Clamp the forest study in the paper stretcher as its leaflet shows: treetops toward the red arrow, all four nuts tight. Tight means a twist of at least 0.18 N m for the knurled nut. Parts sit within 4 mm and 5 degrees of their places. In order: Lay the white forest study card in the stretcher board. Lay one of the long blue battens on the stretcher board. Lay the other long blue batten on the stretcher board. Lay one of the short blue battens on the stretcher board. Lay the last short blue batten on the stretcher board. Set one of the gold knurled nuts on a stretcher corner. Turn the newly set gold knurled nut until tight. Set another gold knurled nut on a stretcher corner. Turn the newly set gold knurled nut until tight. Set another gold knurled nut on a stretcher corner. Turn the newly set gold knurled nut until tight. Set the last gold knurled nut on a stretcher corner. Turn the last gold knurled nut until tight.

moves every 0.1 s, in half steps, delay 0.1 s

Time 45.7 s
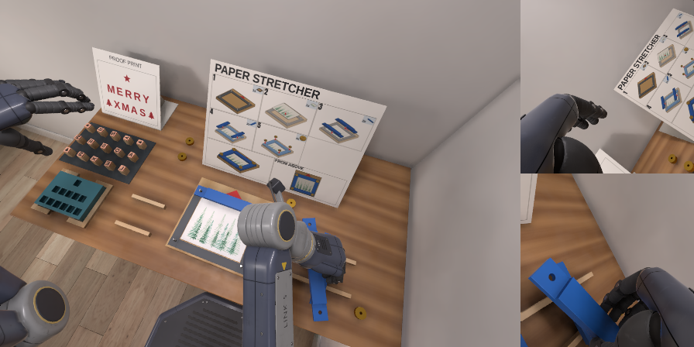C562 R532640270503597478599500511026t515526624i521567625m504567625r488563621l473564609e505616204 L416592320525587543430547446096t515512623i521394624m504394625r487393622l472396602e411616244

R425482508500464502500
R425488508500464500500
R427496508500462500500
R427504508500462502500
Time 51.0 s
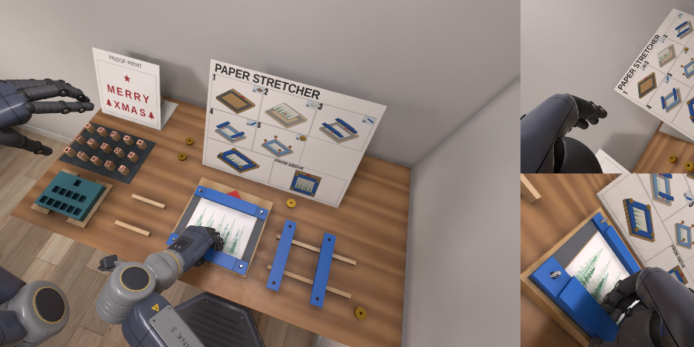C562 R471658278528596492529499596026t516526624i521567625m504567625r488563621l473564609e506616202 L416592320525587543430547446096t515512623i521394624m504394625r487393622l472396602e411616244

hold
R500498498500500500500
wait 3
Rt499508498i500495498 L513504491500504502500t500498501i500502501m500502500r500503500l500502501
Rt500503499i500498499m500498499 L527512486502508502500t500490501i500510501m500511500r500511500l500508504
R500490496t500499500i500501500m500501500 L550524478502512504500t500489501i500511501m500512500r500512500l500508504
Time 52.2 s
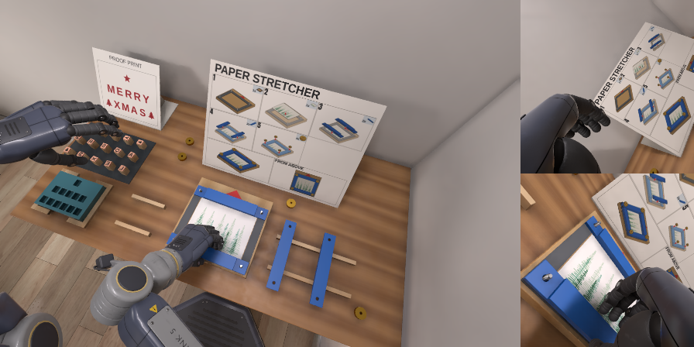C562 R472653278527596492529499596030t515524624i520570625m504569625r488564621l473566609e506616202 L431599314526588540421544457072t515496624i521410625m504409625r488409622l472405607e412617231

R564428483509486509500t500496500 L585544463501524506500t500487500i500511500m500512500r500512500
R578430479511482513500r500506500 L586544461501524508500t500497500i500501500m500501500r500505500l500504500
R586432477511482513500 L586542461503526508500t501485498i500508499m500504499r500505500l500502500
R588434479511482513500 L585542463503526508500t500498500i500505500m500505500r500503500l500502500
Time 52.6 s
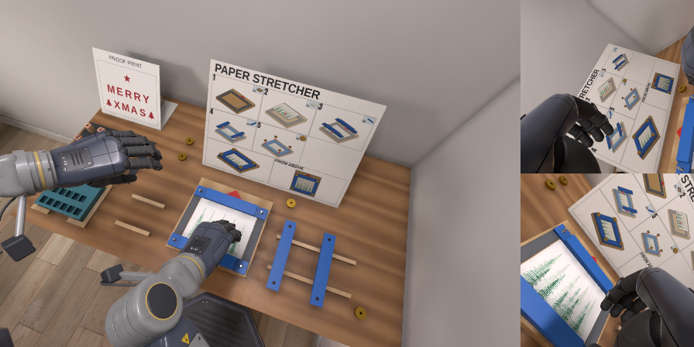C562 R484637275521598500520495598040t515519624i520574625m504575626r488574621l473576609e513616191 L449609306528589537412539473044t515482624i521423626m504423625r488424622l472423609e409615220

R588438481511480513500 L585544463501524508500t500498500i500505500m500505500
R589452488513482511500 L585544463501522510500t500501500m500500501
R593472498513484509500 L585542463501522512500t500501500m500501500r500501500
R597496510513484507500e492484453 L585542463499522514500
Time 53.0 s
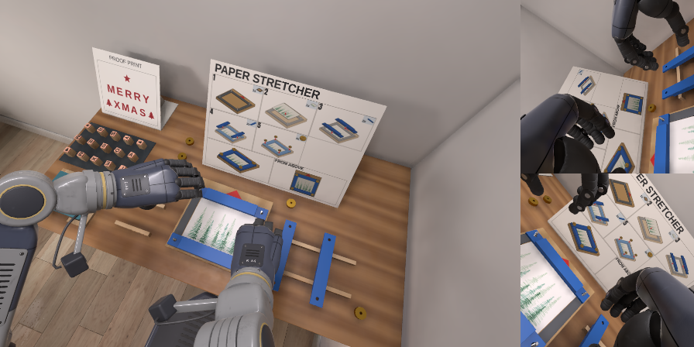C562 R503624272511599511506488599041t515519624i520575625m504575626r488574621l473576609e518612174 L468619298528590533406533490036t515478624i521427625m504426625r488426622l472424609e405615218

R601512521513484507500e488492475 L585542463499522516500
R602522523513486507500 L585542465499522516500
R601522521515488507500 L585542465499522516500
R588514500518488504500 L585544463499522516500
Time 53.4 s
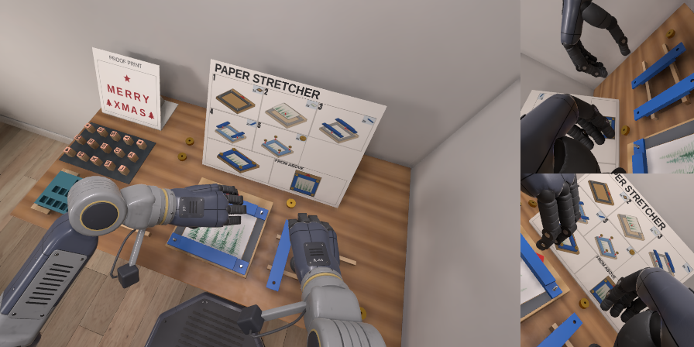C562 R525626276503598521496479598041t515519624i520575625m504575626r488574621l473576609e515611169 L487629290522594528402521506036t515478624i521427625m504427625r488427622l472424609e406616227

R570504474518488498500 L585542463499522516500
R549492438519492492500 L586542461499522516500
R534482413521494490500 L581542463499520516500
R523478402521494488500 L569540468499518514500
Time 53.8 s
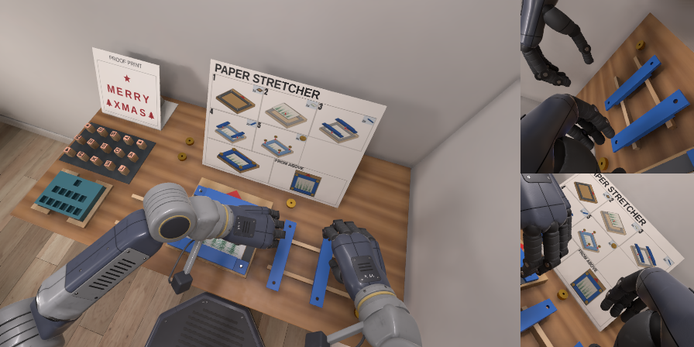C562 R541627271502594534488466593041t515519624i520575625m504575626r488574621l473577609e514608162 L506639282513596523403508522036t515478624i521427625m504427625r488427622l472424609e413616240

R516480405521494488500 L554538477499514510500
R508486428515494491500 L533530487498508504500
R502490456508496495500 L513522493498504500500
R498494480504498498500 L502510498
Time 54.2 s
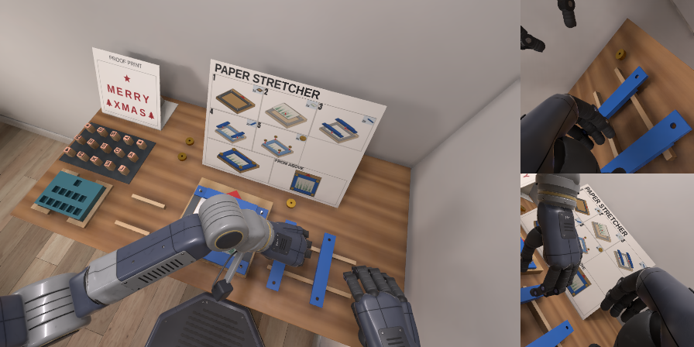C562 R546623252508588547481455587041t515519624i520575625m504575626r488574621l473577609e507592142 L518647276507597522405500532036t515478624i521427625m504427625r488427622l472424609e422614248

R497498494 L498502500500500500500
hold
hold
hold
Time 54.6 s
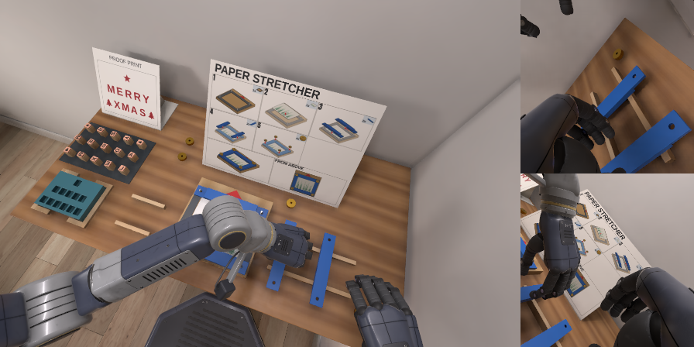C562 R546622250509587549480453586041t515519624i520575625m504575626r488574621l473577609e505591141 L519649276507597521406500533036t515478624i521427625m504427625r488427622l472424609e422614248

hold
R494498499 L496498500
hold
R496500500 L496500500
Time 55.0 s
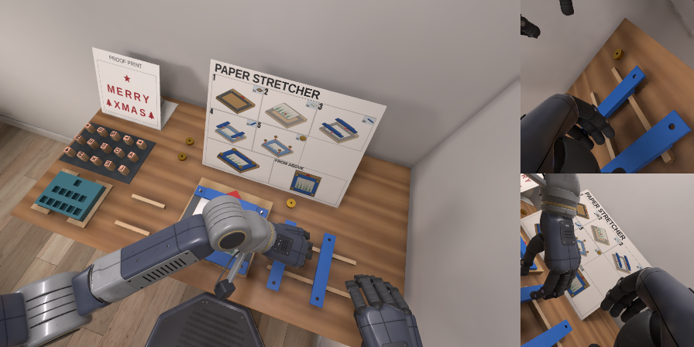C562 R546622250508587549480453586041t515519624i520575625m504575626r488574621l473577609e505591141 L519649276507597521406500533036t515478624i521427625m504427625r488427622l472424609e422614248

L496500500
hold
hold
L498506500
L498516500
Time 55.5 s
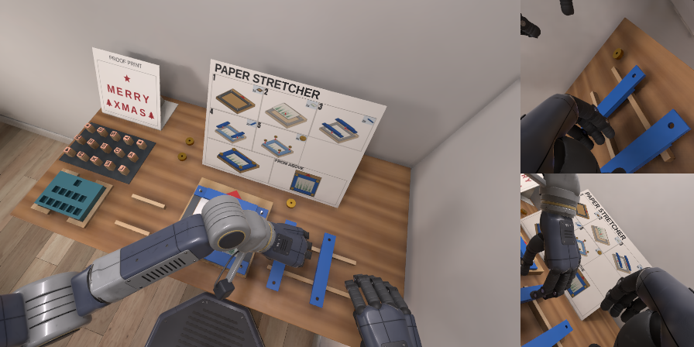C562 R546622250508587549480453586041t515519624i520575625m504575626r488574621l473577609e505591141 L519649277507597521406500533036t515478624i521427625m504427625r488427622l472424609e422614248

L498526500
L498534500
L498536500
L498532498
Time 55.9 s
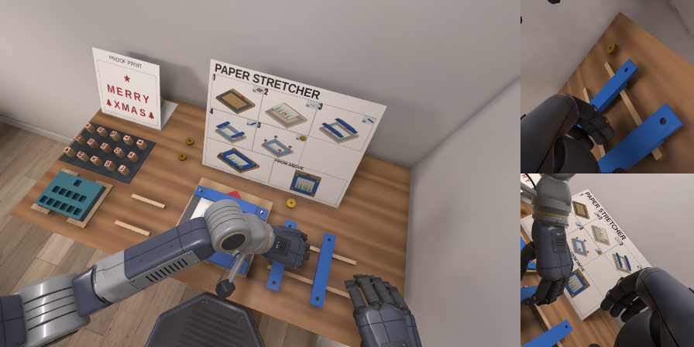C562 R546622250508587549480453586041t515519624i520575625m504575626r488574621l473577609e505591141 L519656277507597521406500533036t515478624i521427625m504427625r488427622l472424609e421614248

L498522498
L498514500
L498506500500500498500
hold
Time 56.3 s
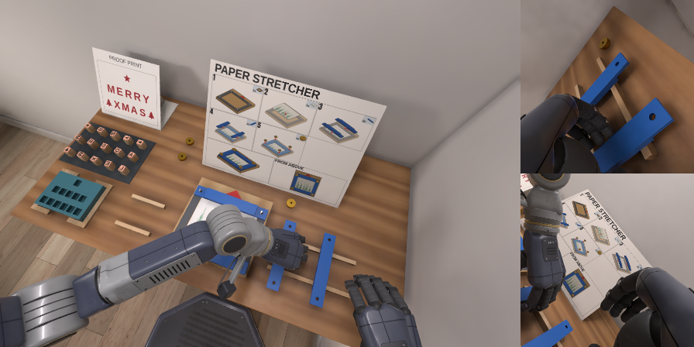C562 R546622250508587549480453586041t515519624i520575625m504575626r488574621l473577609e505591141 L519660277507597521406500533036t515478624i521427625m504427625r488427622l472424609e421614247

hold
Lt500497500i500504500m500504500r500504500l500505500
Lt500496500i500505500m500505500r500505500l500506500
Li500505500m500505500r500505500
Lt500497500i500505500m500505500r500505500l500505500
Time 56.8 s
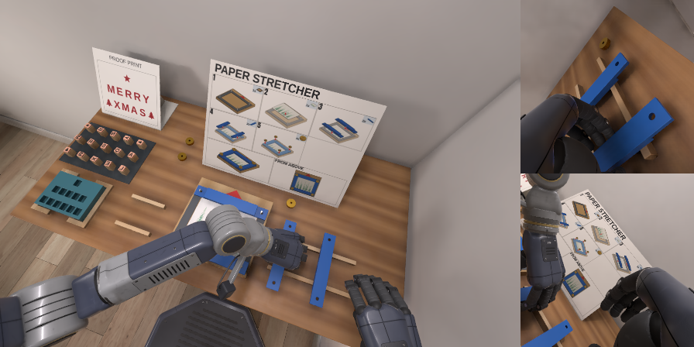C562 R546622250508587549480453586041t515519624i520575625m504575626r488574621l473577609e505591141 L519660277508597521406500533031t515476624i521430625m504430625r488430622l472428609e421614247

Lt499502500i500505500m500505500r500505500l500505500
Lt500499500i500501500m500500499r500505500l501505500
Lt500493499i500502499m500500499
Lt501487497i500503498
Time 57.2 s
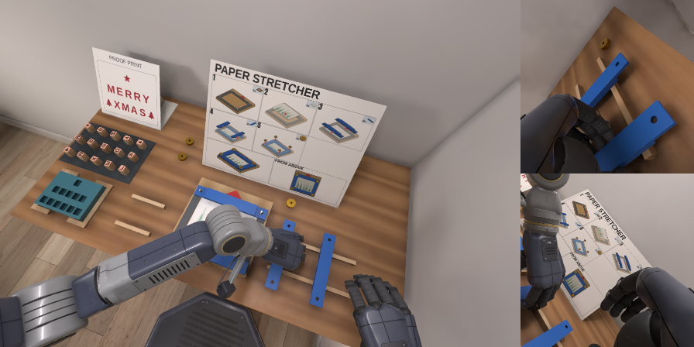C562 R546622250508587549480453586041t515519624i520575625m504575626r488574621l473577609e505591141 L519660277508597521406500533028t515477624i521434626m504434625r488436622l472434609e421614247

Lm500502499r500502499
Lt500489498i500506499m500504500l500501500
Lt500491498i500507499m500504499
L496496500r500501500
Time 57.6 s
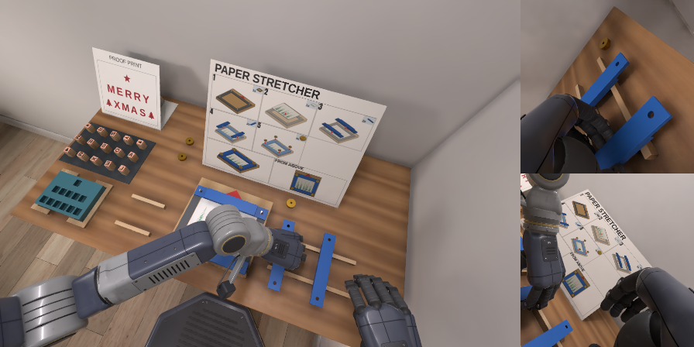C562 R546622250508587549480453586041t515519624i520575625m504575626r488574621l473577609e505591141 L519660277508597521406500533026t516474624i521433625m504433625r487437621l473436609e421614247

L496490500t500490498
L498480500
L498468498
L498454498
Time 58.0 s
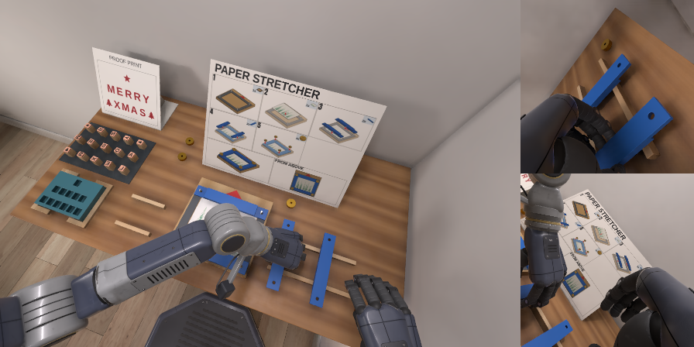C562 R546622250508587549480453586041t515519624i520575625m504575626r488574621l473577609e505591141 L518658277508597521406500533026t516474624i521433626m504433625r487438621l473437609e421614247

L498448500
L498456500
L498468500
L498484498
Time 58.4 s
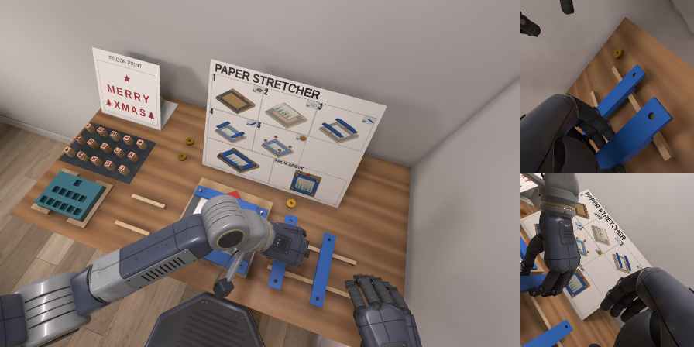C562 R546622250508587549480453586041t515519624i520575625m504575626r488574621l473577609e505591141 L519649277508597521406501533026t516474624i521433626m504433625r487438621l473437609e422614248

L498494498
hold
hold
L488494505
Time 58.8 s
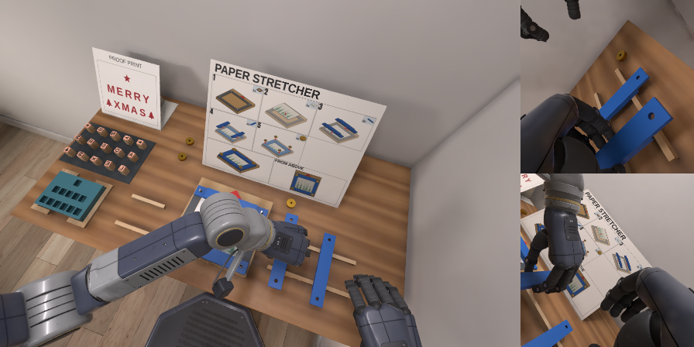C562 R546622250508587549480453586041t515519624i520575625m504575626r488574621l473577609e505591141 L519647277508597521406500533026t516474624i521433626m504433625r487438621l473437609e422614249

L473490510500502500500
R496498498 L452488518502504500500
L437492527502506498500
L433504528500506498500
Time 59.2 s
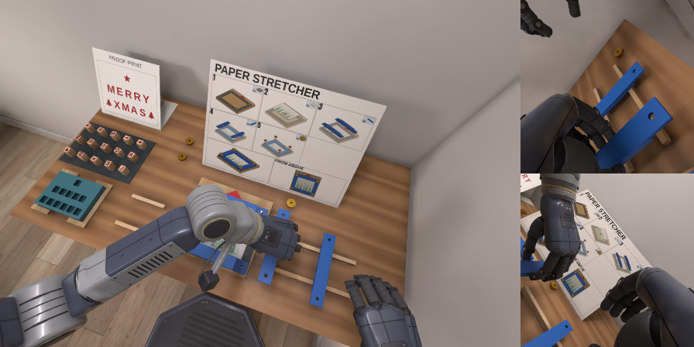C562 R546622250508587549480453586041t515519624i520575625m504575626r488574621l473577609e505591141 L512645280509597522406500535026t516474624i521433626m504433625r487438621l473437609e419615247

L438518525500504500500
L454530518
L473536512502502500500
L488530505
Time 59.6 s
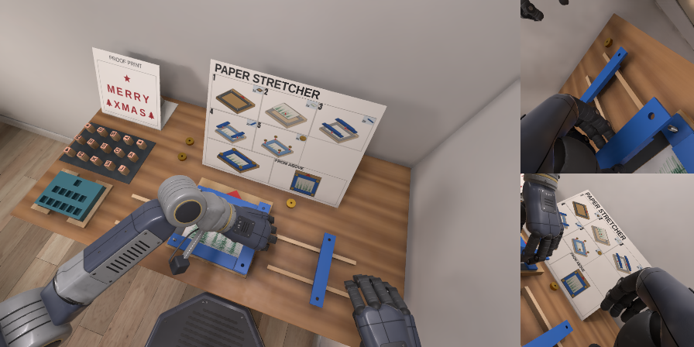C562 R546622250508587549480453586041t515519624i520575625m504575626r488574621l473577609e505591141 L500649285510597522407501538026t516474624i521433626m504433625r487438621l473437609e414616242

L496520500
L498510498
hold
hold
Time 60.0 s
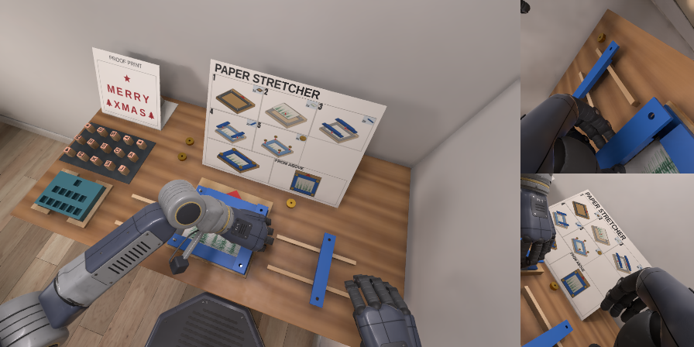C562 R546622250508587549480453586041t515519624i520575625m504575626r488574621l473577609e505591141 L499653285510597522408501538026t516474624i521433626m504433625r487438621l473437609e413616240

hold
L500500500
L500502500
L500504500500502500500
L500506500
L500508500
